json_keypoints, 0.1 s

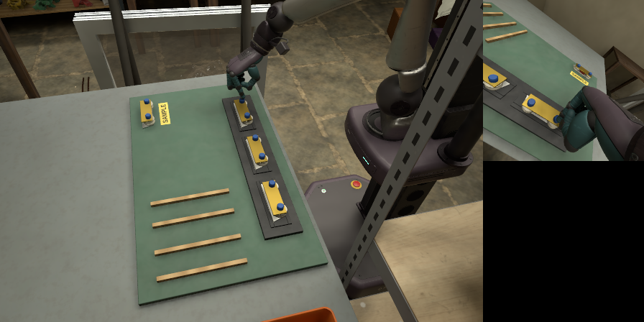R 457 -162 68, 0 11 -99, 100 4 0, 0, tips 21 44 80, 18 45 124, 6 43 75, -10 40 67, -22 38 59. Base. Camera 656 669 737, -15 -65 -75, -97 23 1
{"arm": {"points": [457.1, -175.3, 187.4, 447.1, -162.0, 68.2, 467.1, -161.1, 68.3], "thumb": [21.4, 44.3, 80.4], "index": [18.0, 44.8, 123.5], "middle": [5.8, 43.3, 74.8], "ring": [-10.1, 39.8, 66.6], "little": [-22.2, 38.3, 59.3]}, "base": [0.0, 0.0, 0.000]}

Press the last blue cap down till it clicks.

{"arm": {"points": [455.5, -173.8, 170.8, 444.5, -160.7, 51.6, 464.5, -159.8, 51.5], "thumb": [21.4, 44.0, 80.7], "index": [17.5, 48.1, 124.9], "middle": [5.7, 43.1, 75.1], "ring": [-10.2, 39.8, 66.5], "little": [-22.1, 38.3, 59.2]}, "base": [-0.1, 0.0, 0.000]}
